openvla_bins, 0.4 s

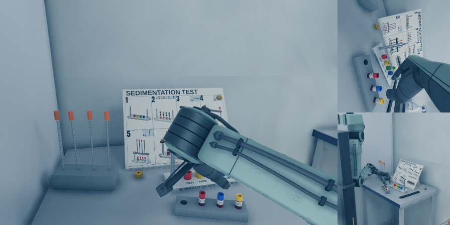R 125 160 543, 59 68 43, -25 -35 90, 19, tips 20 29 149, 20 83 150, 8 52 89, -13 49 79. Base. Camera 394, 2 -96 -27

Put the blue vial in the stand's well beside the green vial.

128 137 117 128 140 131 43 128 128 128 128 128 128 128 128 128 128 128 128 128 128 128
